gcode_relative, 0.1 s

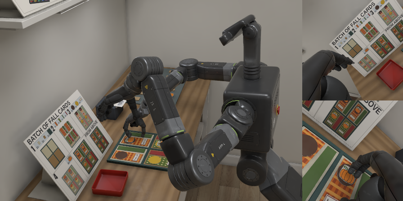R 507 67 848, -7 -1 -100, 98 19 -7, 47, tips 15 16 124, 24 78 125, 6 78 125, -10 40 66, -22 39 60. L 361 424 1166, 0 0 -100, -100 0 0, 96, tips 15 12 123, 21 -106 124, 4 -106 125, -13 -107 122, -28 -104 102. Base. Camera -127 1231 1725, 38 -80 -47, -91 -41 -3

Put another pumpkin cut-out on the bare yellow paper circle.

T1 G91 G1 X0.8 Y-19.1 Z5.7 A0.0 B0.0 C0.0 S47.8
